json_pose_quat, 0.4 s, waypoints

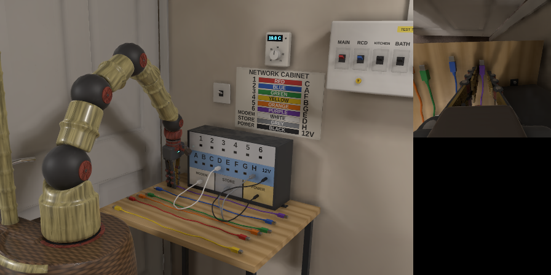R 709 123 23, 11 6 -99, 99 -8 10, 23. Camera -710 -880 678, 83 49 -25, 51 -86 1
{"arm": {"position": [0.709, 0.123, 0.023], "rotation": [0.013, 0.731, 0.679, 0.061], "gripper": 0.023}}

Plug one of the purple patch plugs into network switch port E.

{"arm": {"position": [0.708, 0.122, 0.023], "gripper": 0.000}}
